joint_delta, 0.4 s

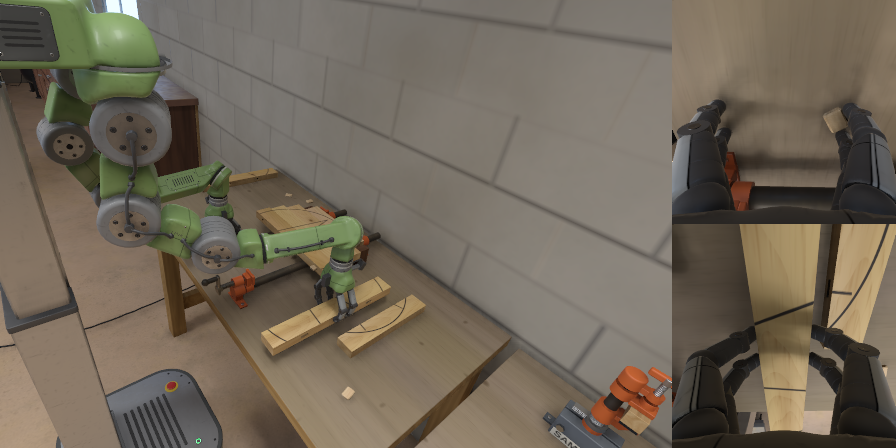R joints 18 -9 54 51 140 118 -147, 484 -330 70, 0 0 -100, -1 -100 0, 53, tips 18 -34 146, 18 34 146, -18 34 146, -18 -34 146. L joints 0 -22 35 82 141 116 -39, 397 199 15, 0 0 -100, 100 0 0, 126, tips 18 74 147, 18 -73 147, -18 -74 147, -18 74 147. Torso joints 803. Base. Camera -70 -861 807, 60 61 -52, 76 -64 13

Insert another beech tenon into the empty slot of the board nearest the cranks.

R500498503501498503499485t500514497i500479495m500479495r500521495 L495487542515461567466499t500500500i500500500m500500500r500500500 B500500500
